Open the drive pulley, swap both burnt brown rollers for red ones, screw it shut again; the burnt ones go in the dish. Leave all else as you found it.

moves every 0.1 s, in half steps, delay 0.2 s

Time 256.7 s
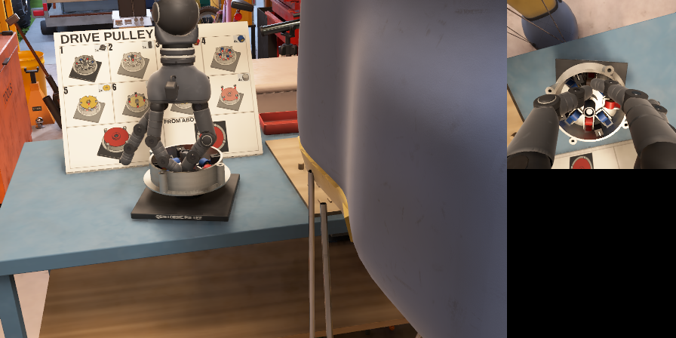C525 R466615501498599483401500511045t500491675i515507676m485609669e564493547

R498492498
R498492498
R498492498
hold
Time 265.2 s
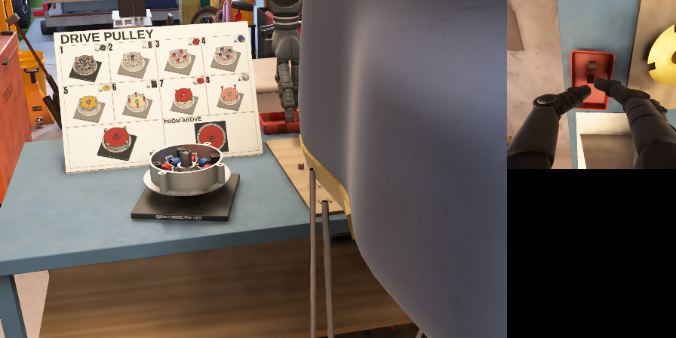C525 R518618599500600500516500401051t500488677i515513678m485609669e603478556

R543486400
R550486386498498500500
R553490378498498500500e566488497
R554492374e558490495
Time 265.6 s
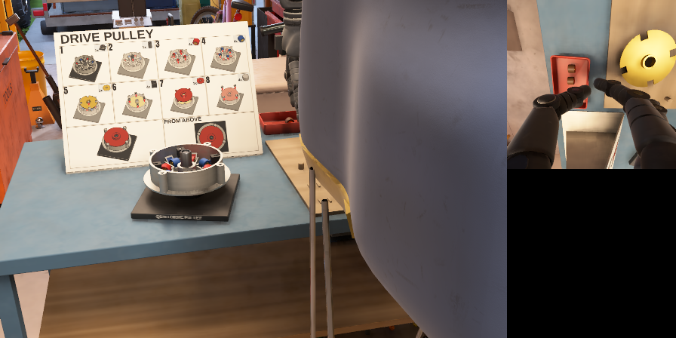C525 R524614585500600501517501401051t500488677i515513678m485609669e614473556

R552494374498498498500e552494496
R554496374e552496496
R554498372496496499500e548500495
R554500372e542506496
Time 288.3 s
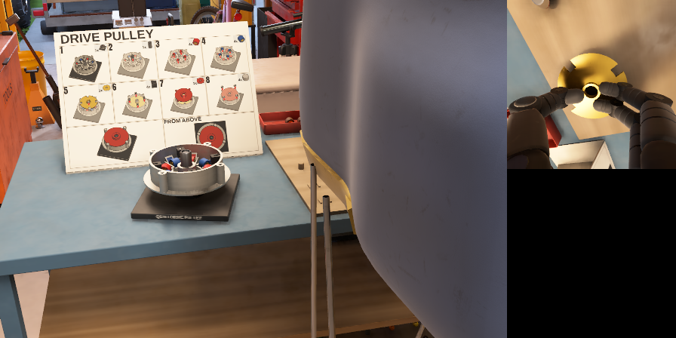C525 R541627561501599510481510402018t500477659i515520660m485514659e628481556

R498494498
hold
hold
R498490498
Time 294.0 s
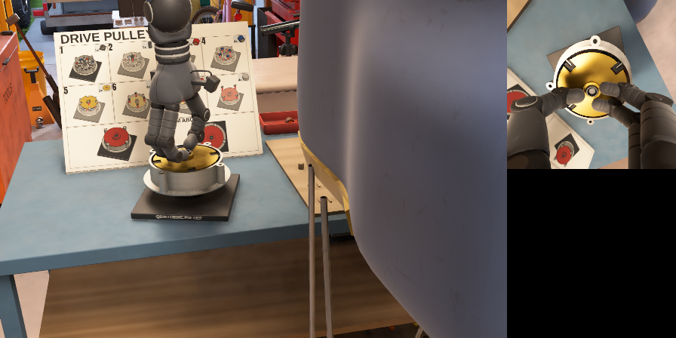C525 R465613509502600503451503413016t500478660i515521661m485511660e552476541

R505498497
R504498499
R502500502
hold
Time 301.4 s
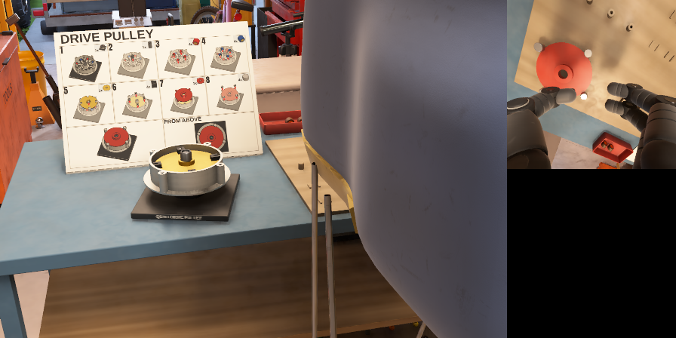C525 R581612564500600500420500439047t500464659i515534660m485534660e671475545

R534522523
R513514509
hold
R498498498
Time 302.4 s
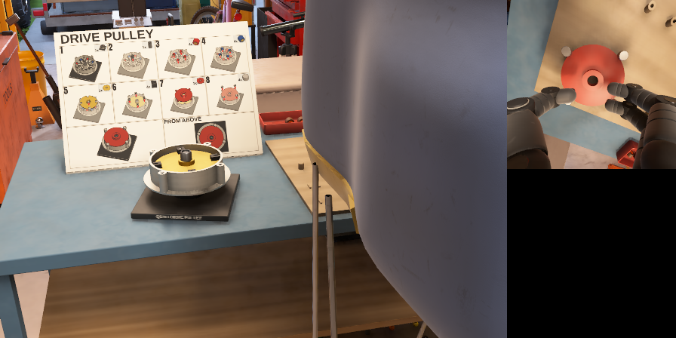C525 R592618573500600500418500443047t500464659i515534660m485534660e681480541

hold
R498496498
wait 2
R501506494
R504516491
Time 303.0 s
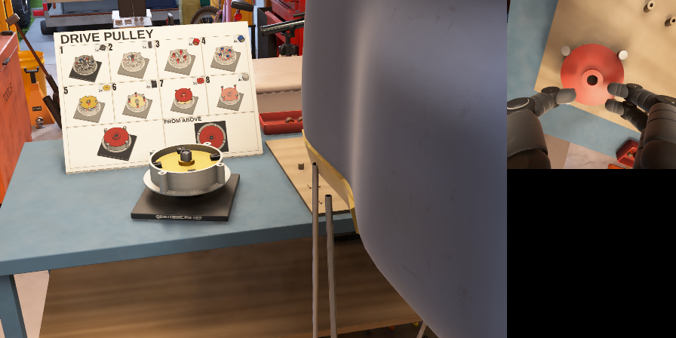C525 R592618573500600500418500443047t500464659i515534660m485534660e680480541

R506532489
R507544487
R504542489e506542499
R501526494e511542496
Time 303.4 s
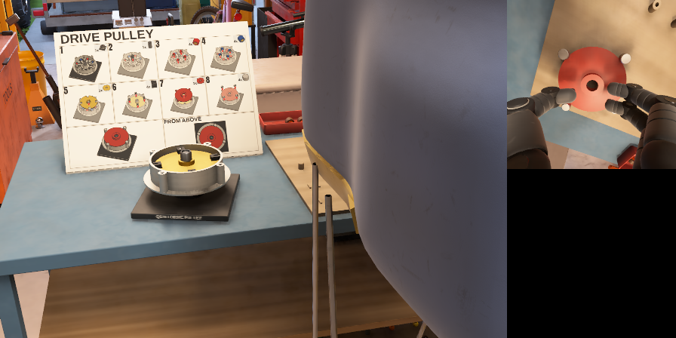C525 R593624571500600500418500443047t500464659i515534660m485534660e681482541

R498512498
hold
R496496497
hold
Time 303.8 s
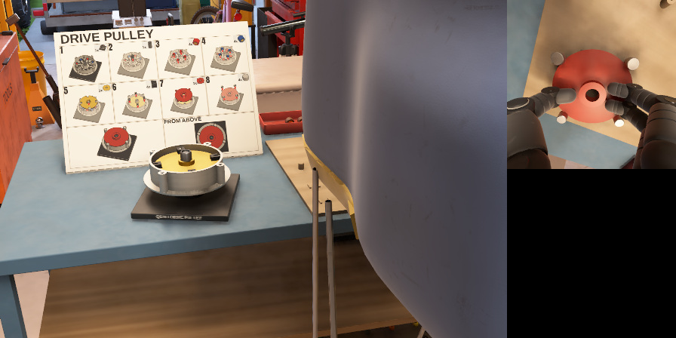C525 R593629571500600500418500443047t500464659i515534660m485534660e682489541

Rt500502500i500497500m500497500
Rt500504500i500495500m500495500
Ri500495500
Rt500506500i500495500m500495500
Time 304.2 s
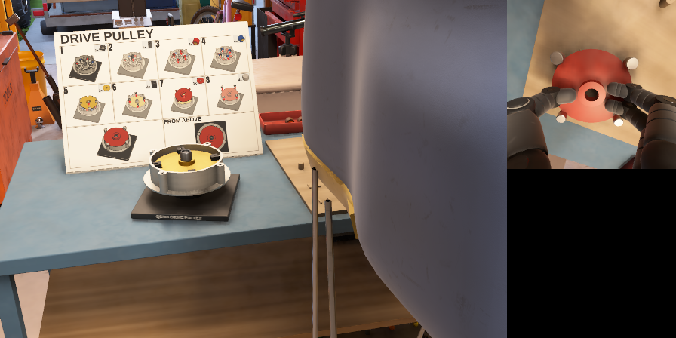C525 R593629571500600500418500443046t500465659i515533660m485533660e681489541

Rt500502500i500495500m500495500
Rt500499500i500500499
Rt500500499i500499499m500501500
Rt500506498i500495498m500497499
Rt500512495i500491497m500493497
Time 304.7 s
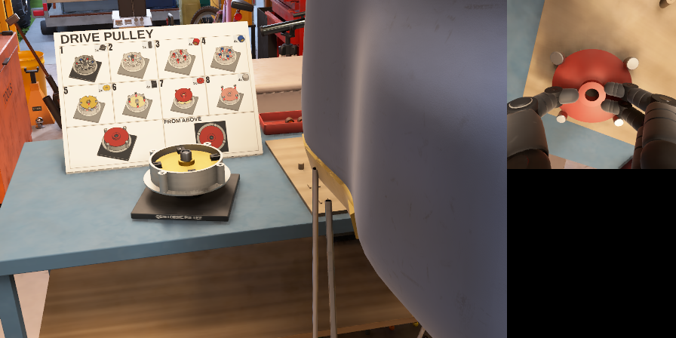C525 R593629571500600500418500443037t500468659i515529660m485526660e681489541

Rt500515493i500487495m500489495
R498496498500502500500t500514494
Rt500514494i500487495m500488495
R498496498500500500500
hold
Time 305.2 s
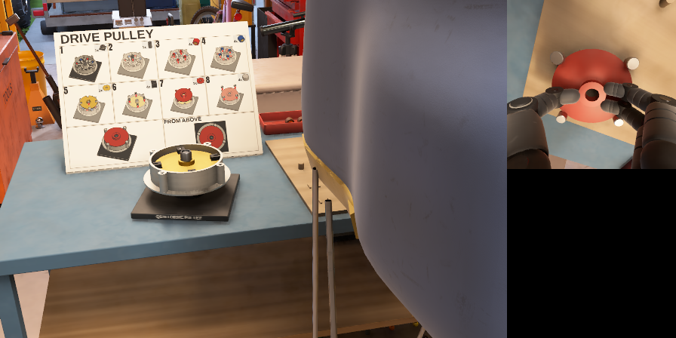C525 R593629571500600500418500443034t500470658i515528660m485526660e682489541

Rt500511495i500489496m500491496
R498490498t500510497i500490497m500492497
R498480498
R498466498t500510496
R497454495i500489496m500491496
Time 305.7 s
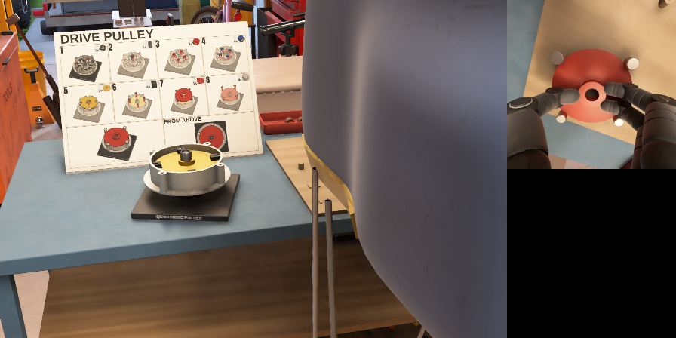C525 R593628571500600500418500443034t500470658i515528660m485526660e682489541

R492446490t500512494i500488495m500490495
R481444484500502500500t500513494i500487495m500489495
R458448467500504500500t500514494m500488495e480476508
R437452450500506498500i500486494e460478518
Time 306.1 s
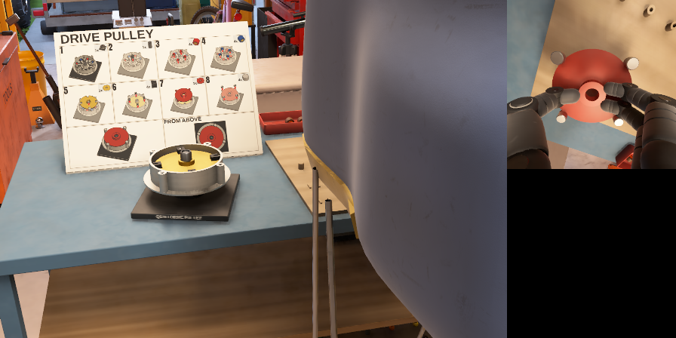C525 R592619570500600500418500443034t500471658i515528660m485526660e684485540

R419458437500506498500e444484525
R412466429498506500500e441490527
R409468426498506500500e431490529
R409468426500508500500e427490528
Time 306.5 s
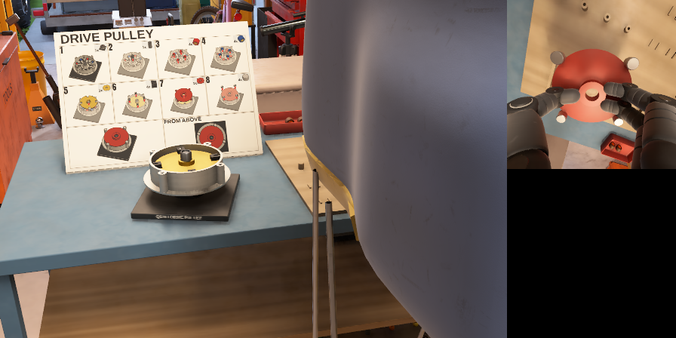C525 R578611559500600501415500447034t500471658i515528661m485526660e676481543

R408470428500508500500e423492527
R406470430500506500500e413492527
R403474434498506500500e405494526
R400476437498506500500e404494521
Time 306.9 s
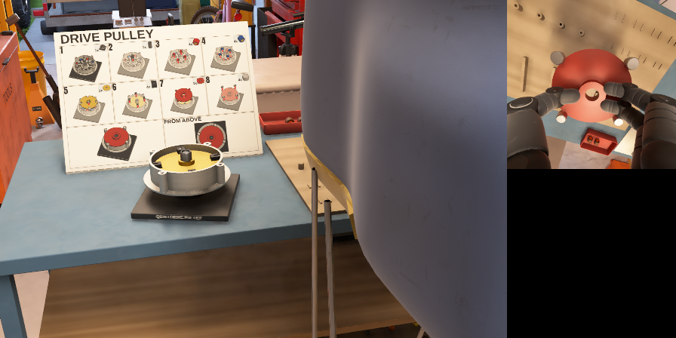C525 R559605544500600501412500452034t500471658i515528661m485526660e660478549

R397478443500508500500e400496519
R395480444500508502500e395496514
R392482450500508502500
R391488455500506500500
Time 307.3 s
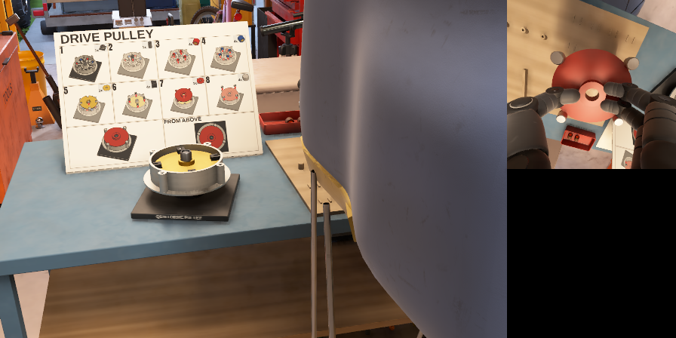C525 R541601533501600501410501456034t500471658i515528661m485526660e637476555

R389490461500506500500e391510503
R389494465500508502500e384476491
R388496469500508502500e383466485
R385496475500506502500e386484481
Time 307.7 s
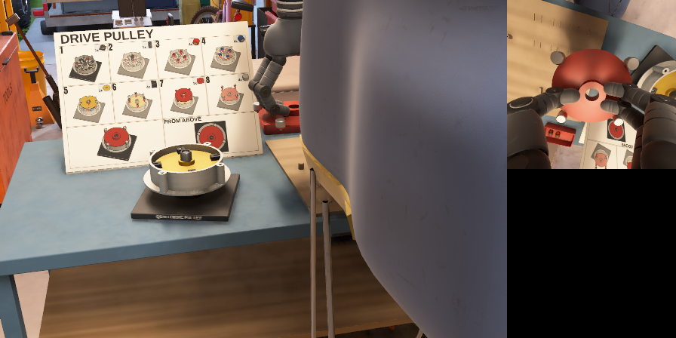C525 R515599523500600500408500461034t500471658i515528661m485526660e612476556

R384498477500506502500e394508481
R384502479502508502500e395516477
R386504479502508502500e401522476
R390508478500506502500m500488493e406520473
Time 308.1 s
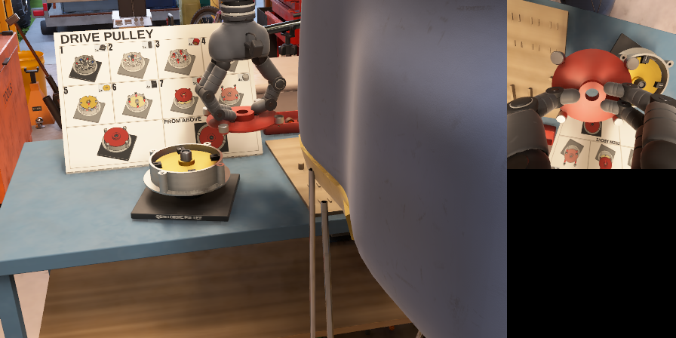C525 R490599518500600500406500466034t500471658i515528661m485526660e586472552

R408518481500504502500e416528473
R430528484502504500500e435534479
R459528492e464528489
R483522494502502502500
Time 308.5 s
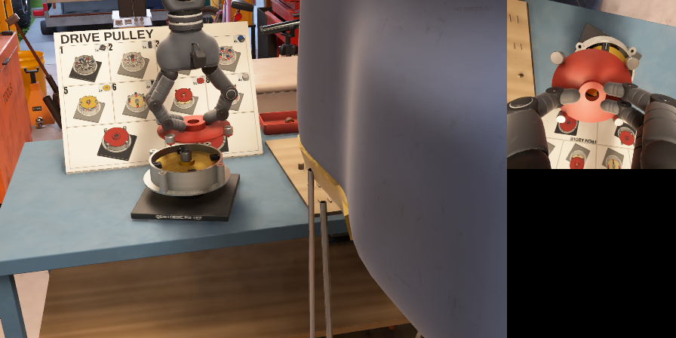C525 R469603514501600499404501470034t500471658i515528660m485526660e565476546

R498512498
R502504498
hold
hold
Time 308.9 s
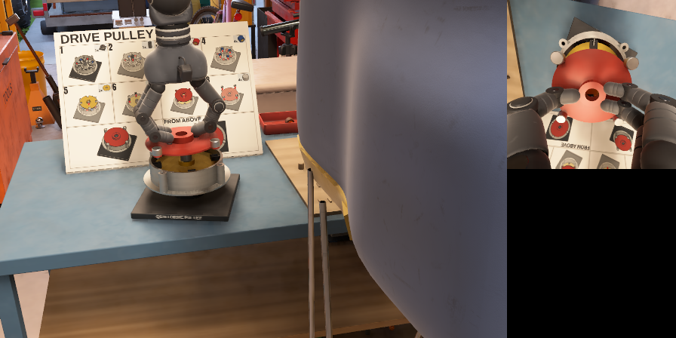C525 R465607514500600500404500472034t500471658i515528660m485526660e559480544

hold
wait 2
R502496498
hold
hold
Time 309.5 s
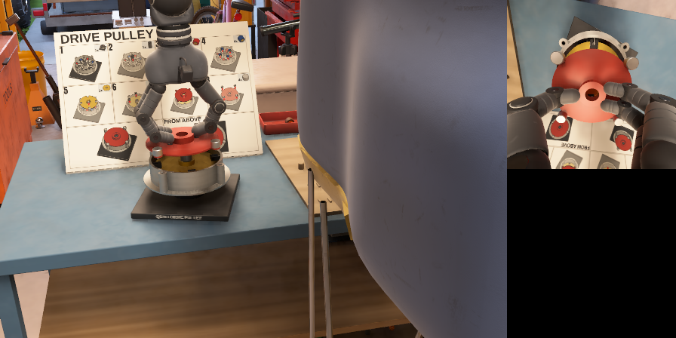C525 R465607514500600500404500472034t500471658i515528660m485526660e560481544

hold
R502498492
R503500484500498500500
R505502476
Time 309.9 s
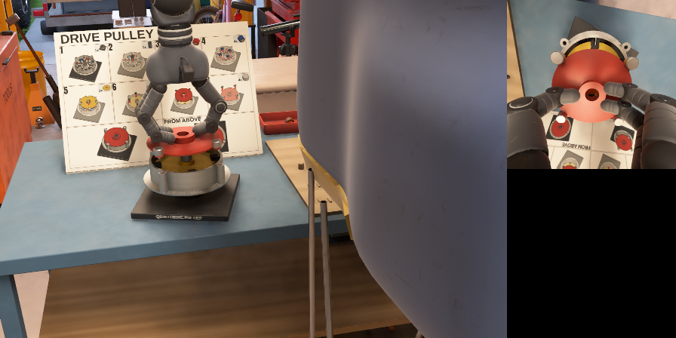C525 R465607514500600500404500472034t500471658i515528660m485526660e560481545

R505504475
R504506480
R503508486
hold
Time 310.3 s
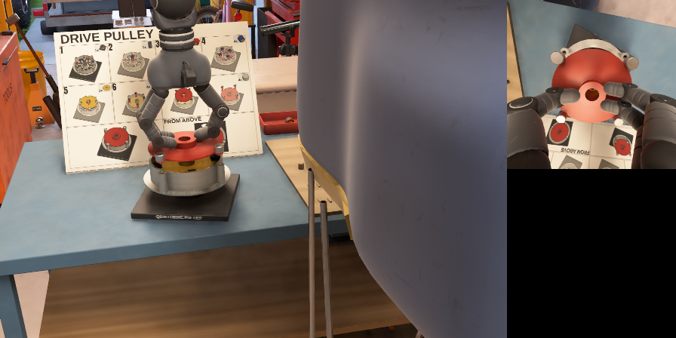C525 R467609510500600500404500471034t500471658i515528660m485526660e560482545

R499500496
hold
Rt500513495m500487493
hold
hold
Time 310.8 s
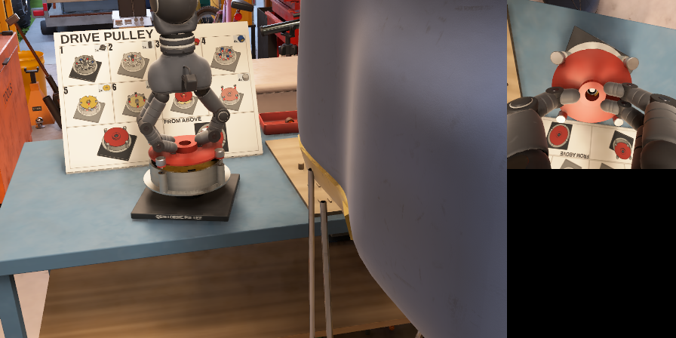C525 R467610509500600500404500471034t500471658i515528660m485526660e559483545

R500498498
R500500498498500502500
R499502496
R498504498500500500500
R498506498
R498504498
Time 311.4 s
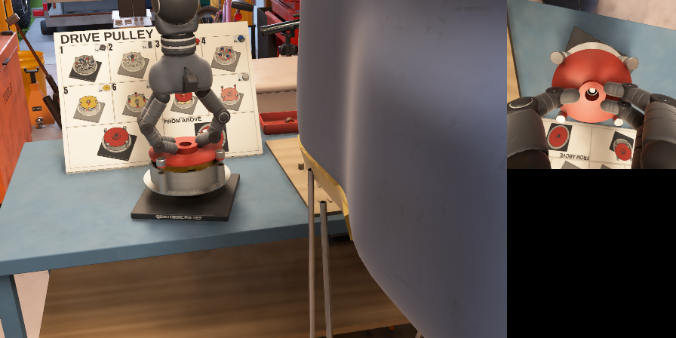C525 R467611509499600499404499471034t500470658i515528660m485526660e560484545

R499504496
R500504498
R500504498
R498504498
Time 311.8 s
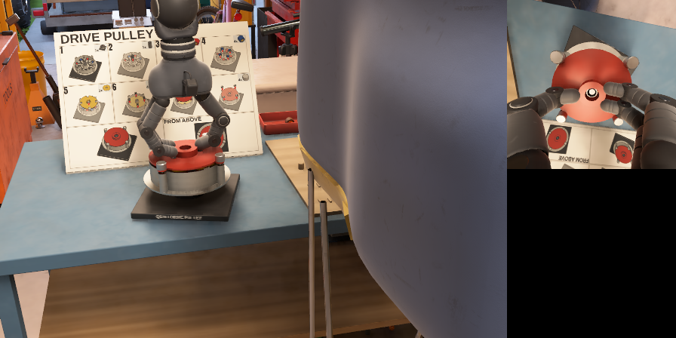C525 R467612509499600499404499471034t500470659i515528661m485526660e559485545

hold
R498496498
hold
hold
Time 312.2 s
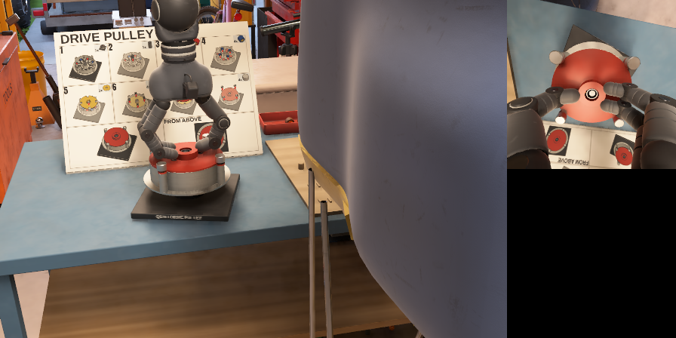C525 R467613509499600499404499471034t500470659i515527660m485525660e559486545

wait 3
R500498498t500511496i500489495m500490495
Rt500504499i500496499m500496499
Rt500499500i500501500m500501500
Rt500498500i500502500m500502500
Rt500497500i500503500m500503500
Rt500497500m500503500
Ri500502500
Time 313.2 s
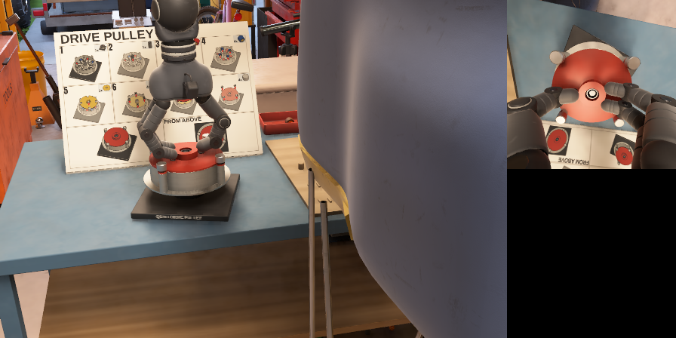C525 R467613509499600499404499471037t500469659i515529661m485527660e559486545

Rt500499500m500503500
Rt500501500
Ri500500499
hold
R499488496
R498476498
